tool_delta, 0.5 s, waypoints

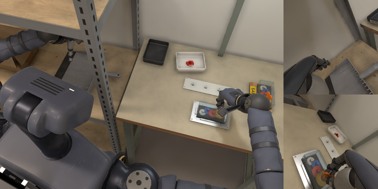R 309 908 501, 0 100 -1, -27 1 96, 1, tips 15 39 123, 23 54 125, 6 56 124, -10 40 63, -21 39 57. L -289 882 784, 0 100 0, -28 0 -96, 96, tips 15 12 123, 21 -106 124, 4 -106 125, -12 -107 122, -28 -104 102. Camera 982, 0 85 53, 100 0 0

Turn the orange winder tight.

R501501500500500597499t501510496i499493498m500494497r500500495l500500496 L500500500
